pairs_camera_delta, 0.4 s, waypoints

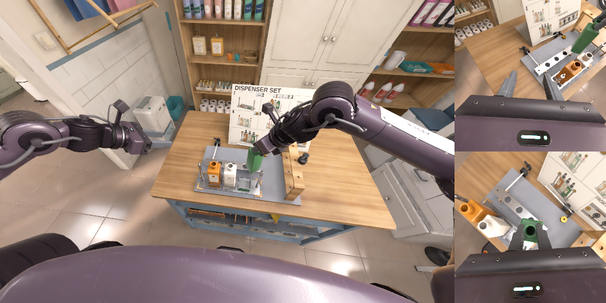R 110 -14 553, -30 23 92, 78 -50 38, 22. L -221 -43 525, 57 -1 82, 67 59 -45, 50. Base. Camera 1513, 0 -61 -79

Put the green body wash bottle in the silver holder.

R: position x=-35 y=+43 z=-30 rotation rx=+0.2 ry=+16.8 rz=+21.8 grip=-22 | L: position x=-1 y=+0 z=+0 | base forward=+0 left=+0 turn_left=+0.0
